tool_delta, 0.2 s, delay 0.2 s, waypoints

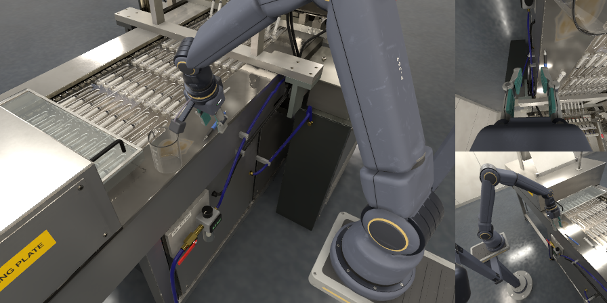R -31 486 583, 14 94 32, -84 -6 54, 36. Camera 1503, 0 71 71, 100 -1 0

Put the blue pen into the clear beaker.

R486542518500493485500
